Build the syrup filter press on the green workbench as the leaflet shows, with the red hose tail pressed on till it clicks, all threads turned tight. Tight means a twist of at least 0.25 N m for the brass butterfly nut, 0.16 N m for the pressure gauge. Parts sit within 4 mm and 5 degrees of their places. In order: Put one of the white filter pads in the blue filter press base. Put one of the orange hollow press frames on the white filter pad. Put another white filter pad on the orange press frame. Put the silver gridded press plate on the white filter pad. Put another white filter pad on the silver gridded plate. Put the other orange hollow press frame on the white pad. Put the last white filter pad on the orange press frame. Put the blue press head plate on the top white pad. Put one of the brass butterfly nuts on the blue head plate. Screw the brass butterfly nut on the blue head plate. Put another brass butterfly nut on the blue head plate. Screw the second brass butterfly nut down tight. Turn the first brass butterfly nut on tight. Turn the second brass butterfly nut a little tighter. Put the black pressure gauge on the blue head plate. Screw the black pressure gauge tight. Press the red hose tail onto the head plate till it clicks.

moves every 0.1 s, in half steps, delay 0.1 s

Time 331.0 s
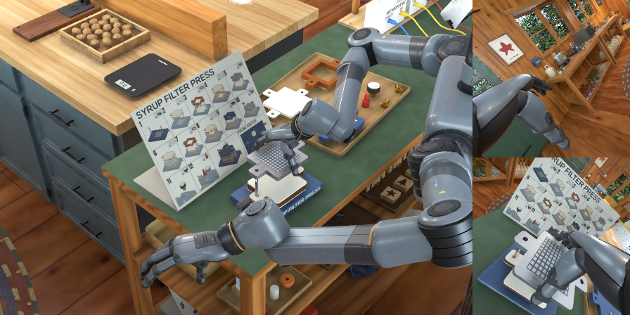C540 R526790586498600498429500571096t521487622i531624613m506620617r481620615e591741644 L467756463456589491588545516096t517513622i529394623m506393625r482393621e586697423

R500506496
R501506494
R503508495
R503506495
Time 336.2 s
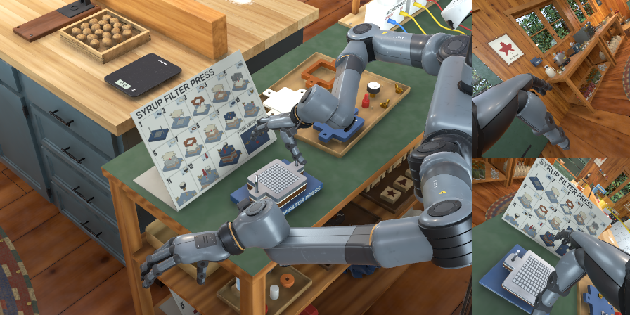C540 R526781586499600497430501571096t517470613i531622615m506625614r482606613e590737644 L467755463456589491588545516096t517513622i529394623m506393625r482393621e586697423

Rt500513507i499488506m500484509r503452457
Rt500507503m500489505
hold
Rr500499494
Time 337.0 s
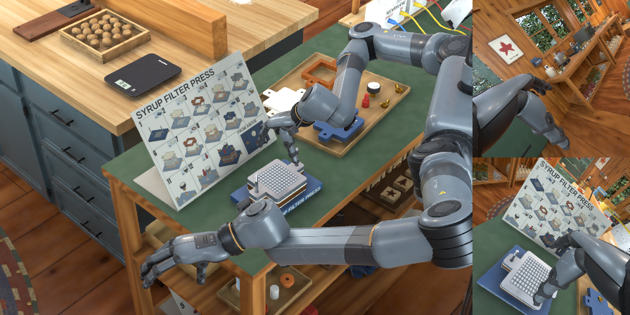C540 R525779588497600498426500568088t517494623i528598625m506600624r487541568e594736648 L467756462456589491588545516096t517513622i529394623m506393625r482393621e586697423

R501478551505470512500i499488500m500488500 L501502498
R501476556507466513500i499488500m500488500
R503478557507466513500t499502498i499494500m500489500e609460556
R504482559508466511500t499506499i500495500m500495500e615456548
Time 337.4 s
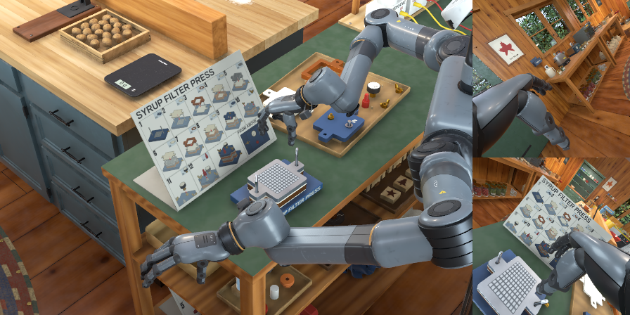C540 R525774603487599501412488545063t517504624i527583625m506583624r487541567e610729659 L467755463456589491588545516096t517513622i529394623m506393625r482393621e586697423

R503486561509466509500t500509499i500496500m500496500e612456537 Le477510501
R505490562509466509500t500499500i500499500m500499500 L501504494
R506494563510466508500t501509500i499493500m500493499r500500499 L501504494
R510496565510466506500t500502500i500499500m500499500r500499500
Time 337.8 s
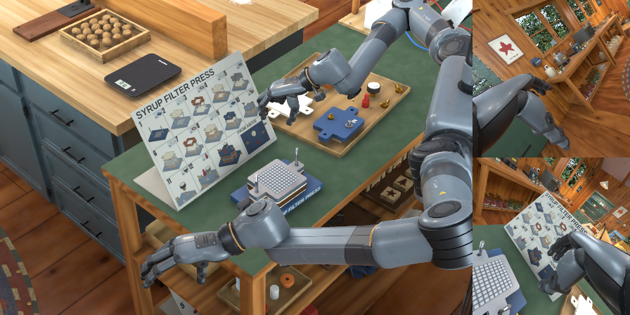C540 R525771616480598503405480522055t517509624i527580625m506580624r487541567e631721665 L467755463456589491588545516096t517513622i529394623m506393625r482393621e587697423

R513502567511466504500t500504500
R514506570512466502500t500501500
R518508571513466498500
R523512570512466495500r500501500
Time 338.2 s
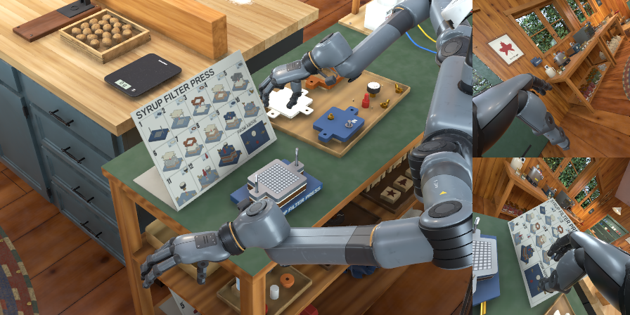C540 R528771632477597507403477494049t517513624i526579625m506578624r487540567e646712664 L467755463456589491588545516096t517513622i529394623m506393625r482393621e587697423

R526516569510466494500
R529524564508466493500
R530528562508468490500
R533532560506470490500
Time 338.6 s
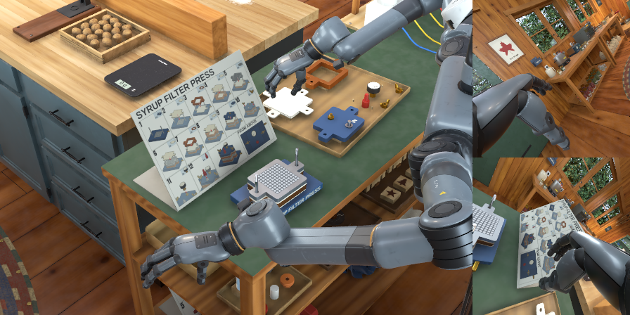C540 R534776651480598509408484465048t517514624i526579625m506579624r487541567e652705662 L467755463456589491588545516096t517513622i529394623m506393625r482393621e587697423

R537538557505468487500 L499504497
R540550559503468486500
R542560556500466484500 L500502496
R542570553497466485500
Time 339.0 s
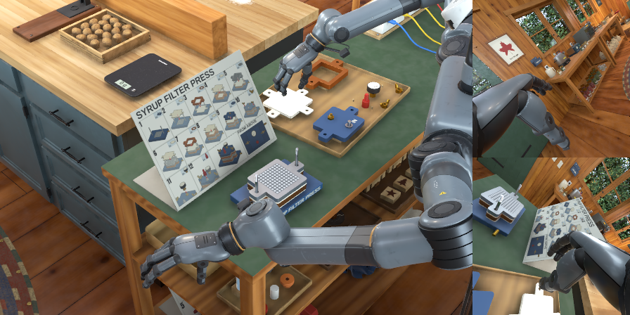C540 R543786665488599507418494444048t517514624i526579625m506579624r487541567e651706662 L467755463456589491588545516096t517513622i529394623m506393625r482393621e587697423

R543576551494466485500 L500504496
R543574547494470485500e437554515
R539568540494474485500
R528548527497482489500 L500504496
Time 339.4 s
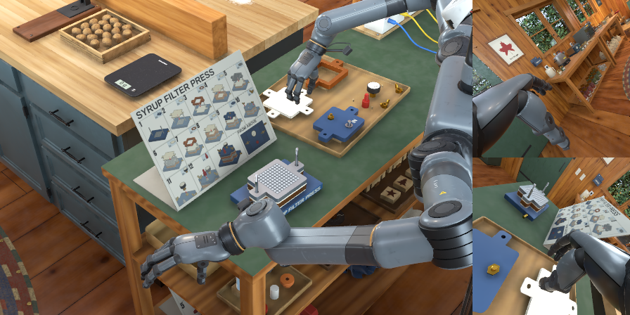C540 R551801676496600501431498428048t517514624i526579625m506579624r487541567e643714665 L467755463456589491588545516096t517513622i529394623m506393625r482393621e587697423

R520532513498490495500
R511514504501494498500
R504504497501498498500
hold
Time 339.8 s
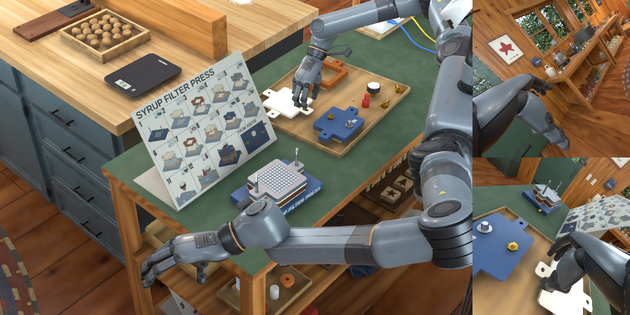C540 R554807679500600499436499423048t517514624i526579625m506579624r487541567e640717665 L467756463456589491588545516096t517513622i529394623m506393625r482393621e587697423

hold
R502498497
hold
R504496497
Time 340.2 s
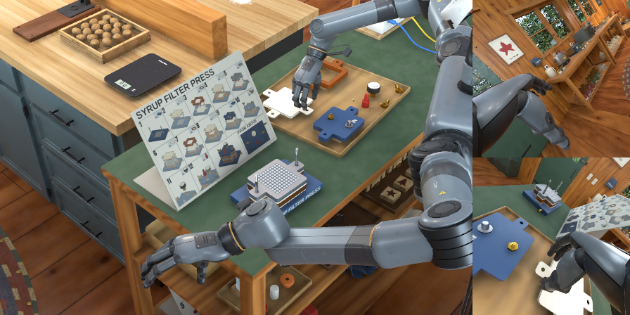C540 R554807679500600499436499423048t517514624i526579625m506579624r487541567e640717665 L467756463456589491588545516096t517513622i529394623m506393625r482393621e587697423

R504494497
R502496497
hold
hold
R498508492502502501500
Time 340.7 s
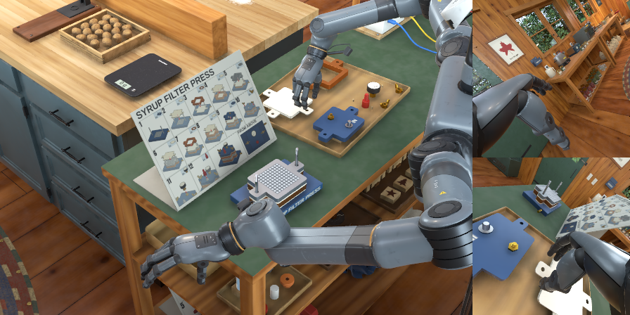C540 R554806680500600499436499423048t517514624i526579625m506579624r487541567e641717665 L467756463456589491588545516096t517513622i529394623m506393625r482393621e587697423

R497520489
R497530489502504501500
R499532490503504502500
R500528491
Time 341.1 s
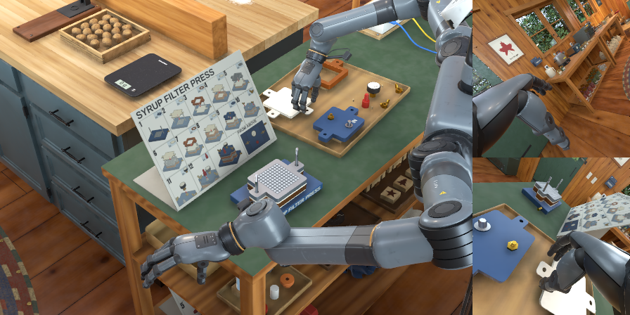C540 R553812678499600500434499425048t517514624i526579625m506579624r487541567e640719665 L467756463456589491588545516096t517513622i529394623m506393625r482393621e587697423

R502520497
R500510500
R498502499
hold
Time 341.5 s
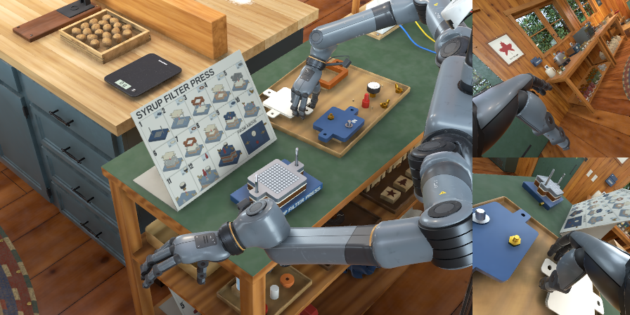C540 R553815678499600500434499425048t517514624i526579625m506579624r487541567e638721665 L467756463456589491588545516096t517513622i529394623m506393625r482393621e587697423

hold
R502498497
hold
Rt500503500i500497500m500498500
Rt500509500i499492500m500492500
Rt500512500i499488500m500488500
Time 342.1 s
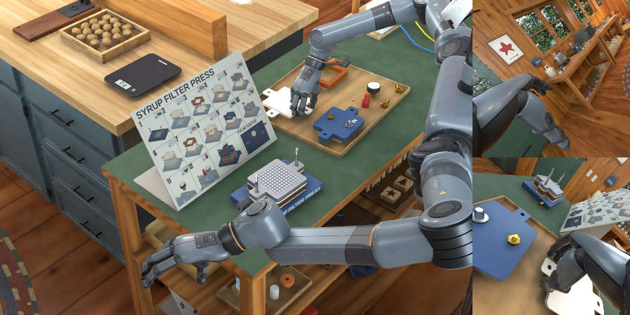C540 R553815679499600500434500425039t517519624i526574625m506574624r487541567e638721665 L467756463456589491588545516096t517513622i529394623m506393625r482393621e587697423

Rt500512500i499488500m500488500
Rt500511500i499488500m500488500
Rt500505498i500498499m500499499
Rt501515496i500495498m500496498r500500497
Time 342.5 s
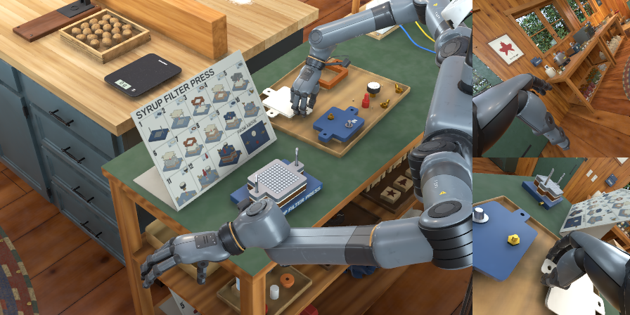C540 R553815678499600500434500425030t517521625i525568626m506567626r487541567e639721665 L467756463456589491588545516096t517513622i529394623m506393625r482393621e587697423

Rt503525492i499492496m500493495
Rt503525492i499489496m500490495r500500497
Rt503526492i499486496m500487495r500500497
Rt502524493r500500497
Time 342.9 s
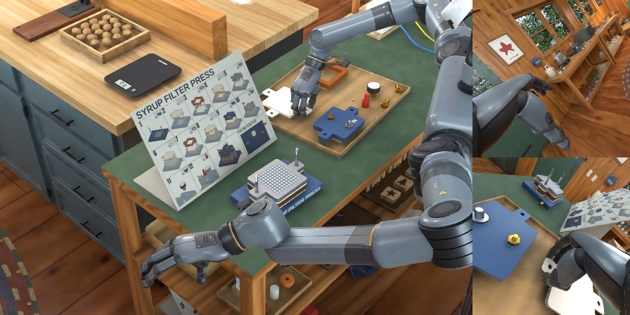C540 R553815679499600500434500425028t517525623i526570624m506569624r487541563e639721665 L467756463456589491588545516096t517513622i529394623m506393625r482393621e587697423

Rr500500497
R500498496r500500497
Rt504525493r500497498
hold
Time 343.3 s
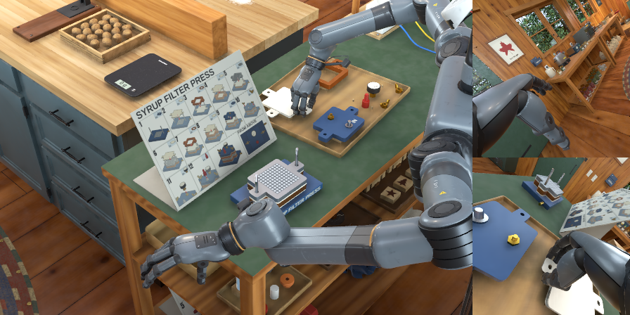C540 R553815679499600500434500425028t517524623i526569624m506569624r487540560e638721665 L467756463456589491588545516096t517513622i529394623m506393625r482393621e587697423

hold
Rt503525492m500488496
hold
hold
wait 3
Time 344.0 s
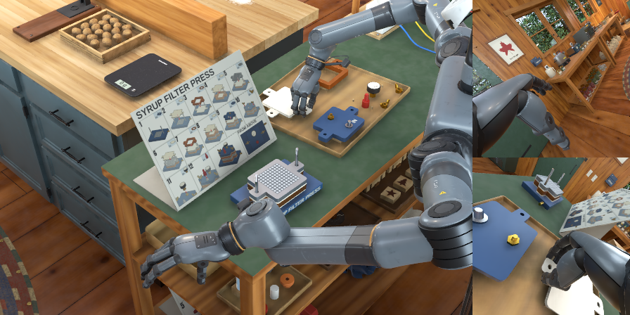C540 R552815679499600500434500425028t518524623i526569624m506568624r487538559e638721665 L467756463456589491588545516096t517513622i529394623m506393625r482393621e587697423

hold
R502482497
R501462494
R501440487500504500500
R499424472500510500500
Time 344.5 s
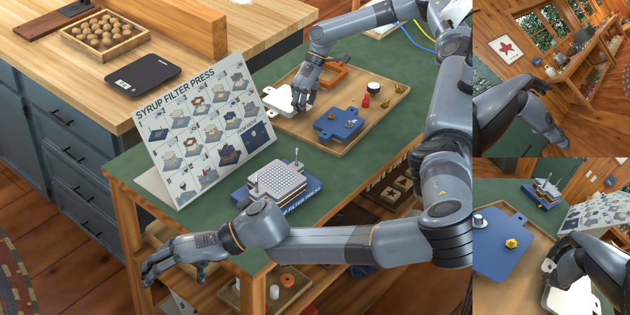C540 R552808678499600500433499425028t518524623i526569624m506568624r487538559e641717665 L467756463456589491588545516096t517513622i529394623m506393625r482393621e587697423

R496424450501518498500e516468495
R492434427501526498500e517464494
R488438415500532500500
R487442413500534500500
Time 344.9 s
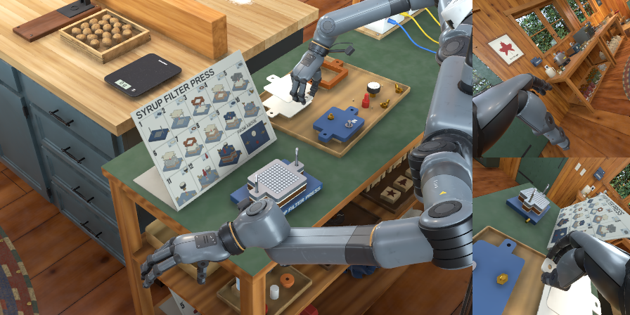C540 R551792664499600501421500439028t518524623i526569624m506568624r487538559e650707663 L467755463456589491588545516096t517513622i529394623m506393625r482393621e587697423

R486448414500534500500
R483454415500534500500
R479458415500536500500
R475464417500538500500
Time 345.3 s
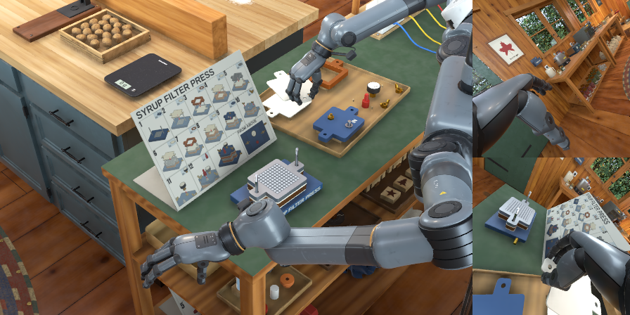C540 R547781646499600501408500461028t518524623i526569624m506568624r487538559e654703661 L467755463456589491588545516096t517513622i529394623m506393625r482393621e587697423

R472470423498536499500
R467474424498536499500
R460478428500536500500
R458482431502536501500
